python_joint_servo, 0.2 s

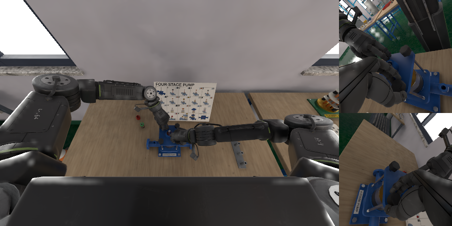R joints 58 47 -102 133 27 -51 39, 311 -43 1022, 0 -2 -100, 46 89 -2, 25, tips 14 22 104, 21 57 105, 5 60 106, -8 35 47, -19 35 42. L joints 81 27 -113 90 123 -57 -91, 402 44 1024, 0 1 -100, 73 68 1, 24, tips 15 -22 104, 21 -58 105, 5 -59 105, -8 -36 47, -18 -35 43. Torso joints 933. Base. Head 0 57. Camera 124 0 1590, 54 0 -84, 0 -100 0
right.servo_j([1.012, 0.825, -1.782, 2.326, 0.464, -0.887, 0.678])
right.gripper.move(0.025)
right.move_thumb(0.014, 0.022, 0.104)
right.move_index(0.021, 0.057, 0.105)
right.move_middle(0.005, 0.060, 0.106)
right.move_ring(-0.008, 0.035, 0.047)
right.move_little(-0.019, 0.035, 0.042)
left.servo_j([1.417, 0.474, -1.975, 1.577, 2.141, -0.994, -1.593])
left.gripper.move(0.024)
left.move_thumb(0.015, -0.022, 0.104)
left.move_index(0.021, -0.058, 0.105)
left.move_middle(0.005, -0.059, 0.105)
left.move_ring(-0.008, -0.036, 0.047)
left.move_little(-0.018, -0.035, 0.043)
torso.move(0.933)
base.move(0.000, 0.000, 0.000)
head.move(0.000, 0.999)

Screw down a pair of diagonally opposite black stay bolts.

right.servo_j([1.375, 0.743, -2.074, 2.177, 1.117, -0.519, -0.098])
right.gripper.move(0.029)
right.move_thumb(0.014, 0.020, 0.104)
right.move_index(0.021, 0.059, 0.105)
right.move_middle(0.005, 0.061, 0.106)
right.move_little(-0.018, 0.035, 0.043)
left.servo_j([1.511, 0.593, -2.126, 1.804, 1.985, -0.525, -0.982])
left.gripper.move(0.027)
left.move_thumb(0.015, -0.020, 0.104)
left.move_index(0.020, -0.059, 0.105)
left.move_middle(0.005, -0.061, 0.105)
left.move_ring(-0.008, -0.035, 0.048)
left.move_little(-0.018, -0.034, 0.044)
